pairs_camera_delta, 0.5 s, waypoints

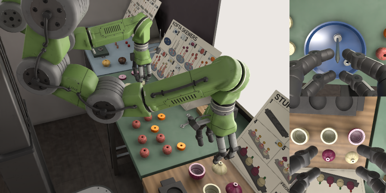R 199 151 789, 1 80 59, -42 -54 73, 56, tips 18 -36 147, 18 36 147, -18 36 147, -18 -36 147. L -13 -81 1224, 1 80 60, 38 55 -74, 10, tips 19 13 146, 18 -13 147, -18 -10 146, -18 10 146. Base. Camera 795, -1 -80 -59

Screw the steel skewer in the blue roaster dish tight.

R: position x=+0 y=+0 z=+0 grip=+1 thumb thumb_x=+0 thumb_y=+0 thumb_z=+0 index index_x=+0 index_y=+0 index_z=+0 middle middle_x=+0 middle_y=+0 middle_z=+0 ring ring_x=+0 ring_y=+0 ring_z=+0 | L: position x=+7 y=+4 z=-7 rotation rx=-0.7 ry=-28.4 rz=-21.3 grip=+7 thumb thumb_x=+0 thumb_y=+3 thumb_z=+0 index index_x=+0 index_y=-4 index_z=+0 middle middle_x=+0 middle_y=-7 middle_z=+1 ring ring_x=+0 ring_y=+6 ring_z=+0 | base forward=+0 left=+0 turn_left=+0.0
